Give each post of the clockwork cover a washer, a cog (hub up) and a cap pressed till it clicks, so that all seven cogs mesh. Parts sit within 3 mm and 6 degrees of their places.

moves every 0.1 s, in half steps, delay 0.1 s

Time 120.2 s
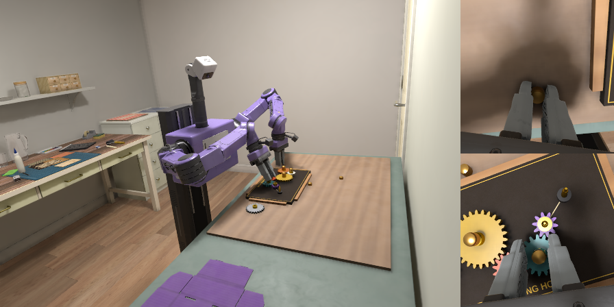C518 R529626538535590475442500419027e457587488 L550636605500600500430500429016e553563687

R466468427514500517500e441500478 L475414435
R461484411516500523500e429510473 L467434406
R456494402517500525500e430514477 L461456385
R454500403517500525500e430514480 L456478373
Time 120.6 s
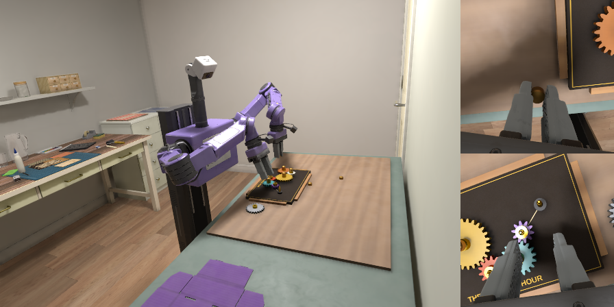C518 R525620528527594481442500419038e448586485 L547623597501600500430501429016e550553679

R451504406517500525500e436514485 L455490369
R450510407517502525500e439510488 L454498367
R448518408517500525500e443516490 L454502367
R450534414516500523500 L454510367
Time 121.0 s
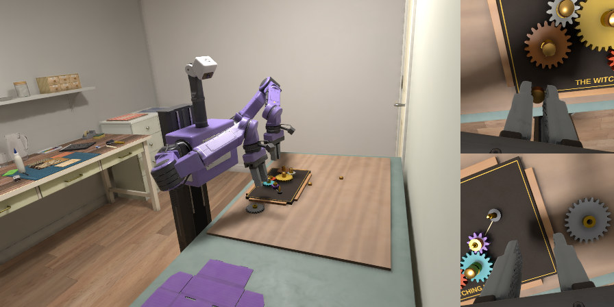C518 R517620512514599490442500419038e437589482 L540620576501600501430501429016e549545657

R455546423514500520500 L454516375
R467554444510500515500 L462526397
R481552467506500511500 L475532425
R490536485 L486528457
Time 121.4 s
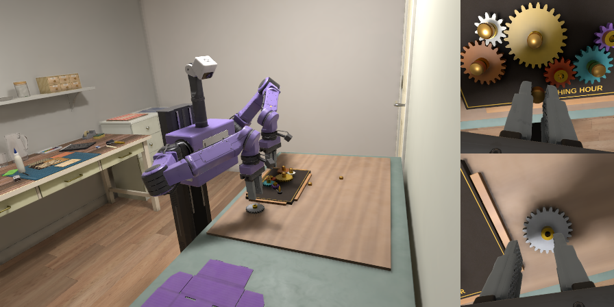C518 R509628498502600500442501419038e429593481 L532622554500600501430501429016e545546632

R498518494
hold
hold
hold
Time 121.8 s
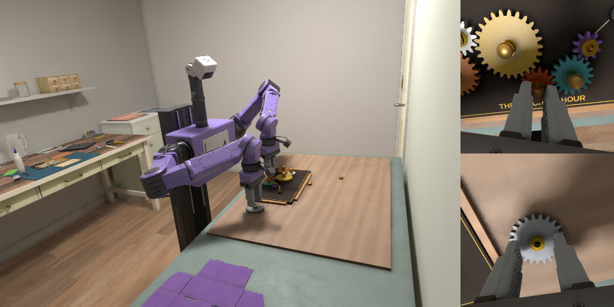C518 R509631497500600500442500419038e428594481 L531625550500600500430500429016e544547630

R500502500 L500502500
R500506503 L500504500
R500510503 L500508500
R500512500 L500510500
R500512500 L500510500
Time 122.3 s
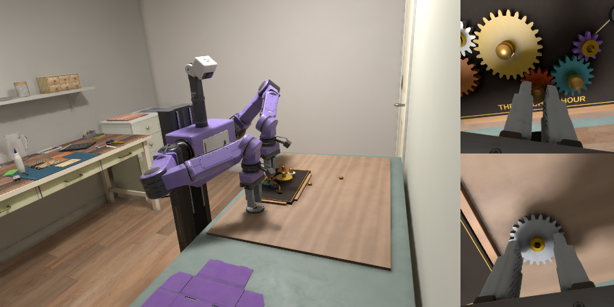C518 R509632497500600500442500419038e428594480 L531626550500600500430500429016e544547630

R500512500 L500508500
R500512500 L501506502
R500510500
R500508500
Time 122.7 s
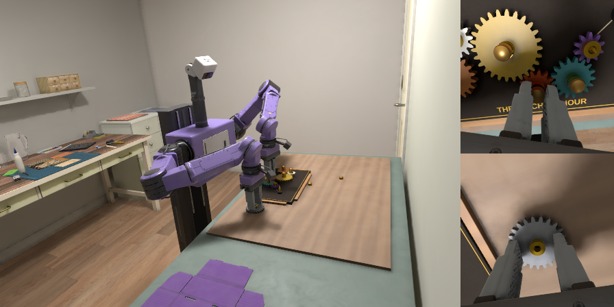C518 R509634497500600500442500419038e428595480 L531627550500600500430500429016e545547629

hold
L500500500
hold
R500500500500500500462 L500500500500500500511
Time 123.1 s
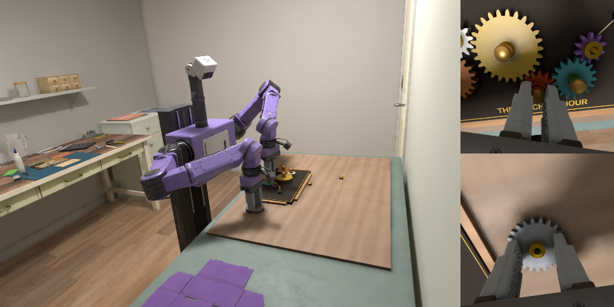C518 R509635497500600500442500419038e428595480 L531628550500600500430500429016e545547629

hold
hold
hold
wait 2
R501472502 L519478498
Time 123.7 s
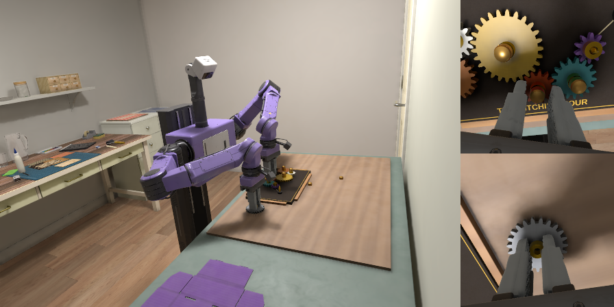C518 R509635497500600500442500419016e428595480 L531628550500600500430500429027e545547629

R504446505 L543458496496500498511
R517422515e528468503 L579454492493500495500
R532416530500498500500 L610464493492500494500
R554430547 L633480489492500491500e532526517
